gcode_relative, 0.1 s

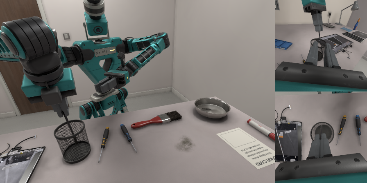R 455 -411 176, -37 14 -92, 40 92 -2, 5. L 408 -254 179, 21 -97 -9, -98 -21 0, 20. Camera 846 -504 369, -64 65 -41, 73 68 -7

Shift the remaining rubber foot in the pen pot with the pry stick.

T1 G91 G1 X0.5 Y-0.1 Z0.6 A0.0 B0.0 C0.0 S0.3
